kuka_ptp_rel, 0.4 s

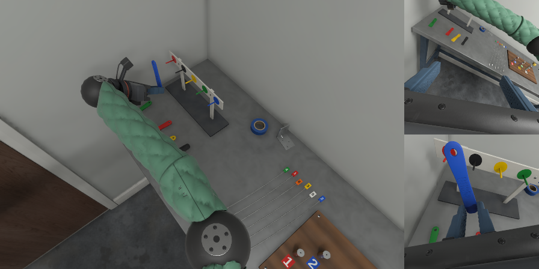R joints 89 6 -94 56 -143 91 69, 1089 -11 138, 59 -57 -58, -43 -82 37, 21. L joints 32 60 -10 142 -103 64 33, 590 225 280, 60 -66 -46, -60 -75 28, 110. Torso joints 559. Camera 576 -244 773, 49 8 -87, 13 -99 -2

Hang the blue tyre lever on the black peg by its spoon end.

R: PTP_REL {A1 0.96, A2 -3.88, A3 -5.38, A4 -7.36, A5 -0.03, A6 -4.07, A7 21.99}
R: GRIP(0.0)
L: PTP_REL {A1 -1.49, A2 0.08, A3 0.19, A4 0.23, A5 -0.74, A6 -0.74, A7 -0.41}
SET_torso({t1 9.1})
